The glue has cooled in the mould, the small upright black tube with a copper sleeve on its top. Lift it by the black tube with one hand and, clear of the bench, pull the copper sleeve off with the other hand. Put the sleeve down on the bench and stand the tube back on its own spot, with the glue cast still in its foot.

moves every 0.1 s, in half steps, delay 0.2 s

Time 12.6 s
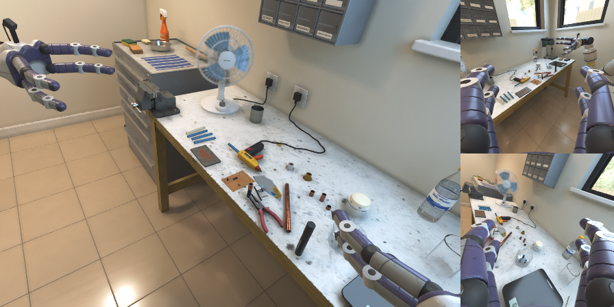C535 R590580325506507600592460497202t529383735i529616735m471616735r471384735e561684204 L402571429598507483482509402202t529617735i529383734m471383734r471617734e297662380

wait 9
R500500503t500501500i500499500m500499500r500501500 Lt500499500i500501500m500501500r500499500
R499498513497498497500t500512500i500488500m500488500r500512500 L506504500t500488500i500512500m500512500r500488500
R498496526493496493500 L514508500500502500500i500512500m500512500r500488500
R496494548484492488500t500510499i500489499m500489499r500511499 L527516501500504503500t500490500i500511500m500511500r500489500
R492494567478488482500t500506499i500490499m500490499r500510499e571424518 L537522499502506504500t500494500i500511500m500511500r500489500
R494492579475486480500t500505500i500489500m500489500r500511500e579408530 L550528500500506506500t500495500i500511500m500511500r500489500
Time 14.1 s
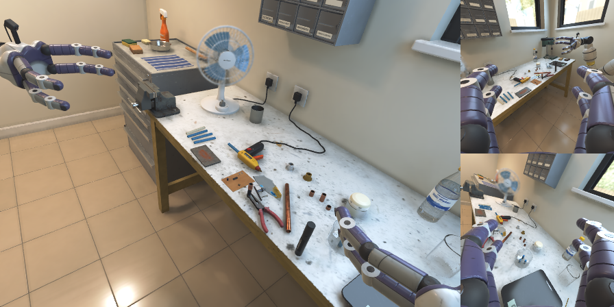C535 R589580327505509599591458499187t529394735i529606735m471606735r471394735e564681204 L403572429598507482482509402188t529607735i529394735m471394735r471606735e298662380

R490492587474484478500t500506500i500488500m500488500r500512500e576400539 L559534498500506506500t500494500i500511500m500511500r500489500
R486496585472484477500t500508500i500488500m500488500r500512500e569396546 L565538498500506506500t500493500i500511500m500511500r500489500
R477496583475484477500t500508500i500488500m500488500r500512500e565390533 L564540499500506506500t500492500i500511500m500511500r500489500
R473500579475486477500t500508500i500488500m500488500r500512500e562384525 L564540499500506506500t500492500i500511500m500511500r500489500
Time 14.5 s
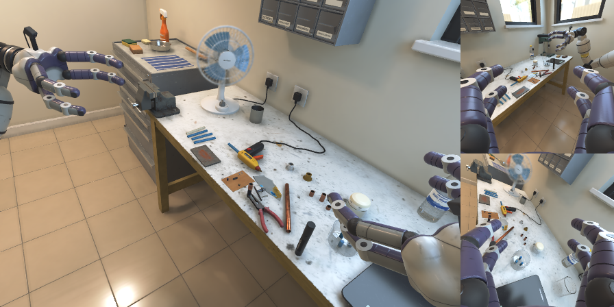C535 R587579344498526597583447516166t529401734i529593735m471593735r471407735e580663210 L413578429597511477476509403167t529599735i529406735m471406735r471594735e303662381

R473504573477486478500t500508500i500488500m500488500r500512500 L565538498500506506500t500492500i500511500m500511500r500489500
R465506569477486478500t500509500i500488500m500488500r500512500 L564536497502506507500t500491500i500512500m500512500r500488500
R460510572475484480500t500510500i500488500m500488500r500512500 L565540498500506508500t500491500i500512500m500512500r500488500
R451514572474484478500t500510500i500488500m500488500r500512500 L566542499500506508500t500491500i500512500m500512500r500488500
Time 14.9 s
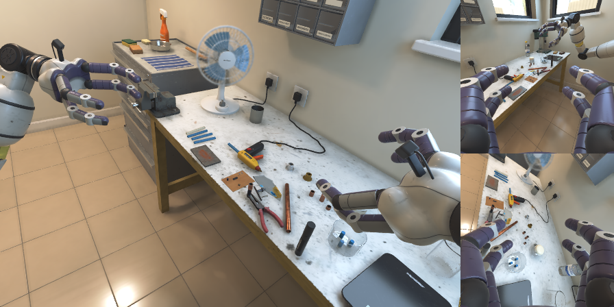C535 R582580360494545589571439535141t529412734i529578734m471578734r471422734e592639218 L426586428595514471470508405143t529589735i529420735m471420735r471580735e310662382

R447518565475484477500t500510500i500488500m500488500r500512500e492442596 L565540501500506506500t500491500i500512500m500512500r500488500e543496504
R441520557475484477500t500510500i500488500m500488500r500512500e485448595 L568538498502506507500t500490500i500512500m500512500r500488500e545494504
R438524551475486477500t500510500i500488500m500488500r500512500e480448591 L569540499502506507500t500490500i500512500m500512500r500488500
R436526544475486477500t500512500i500488499m500488499r500512499e481444578 L566538499502506507500t500490500i500512500m500512500r500488500
